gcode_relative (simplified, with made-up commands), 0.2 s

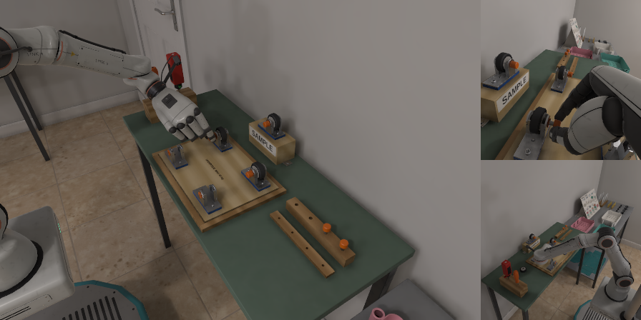R 676 87 71, 47 -18 -87, -5 -98 18, 1, tips 20 52 176, 22 84 178, 9 64 89, -14 61 79, -31 59 72. Base. Camera 321 -718 665, 39 68 -62, 85 -52 -3

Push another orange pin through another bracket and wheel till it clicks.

G91 G1 X7.7 Y0.5 Z-0.5 A0.0 B0.0 C0.0 S0.0
M100 (thumb) 1.7 -0.5 0.7
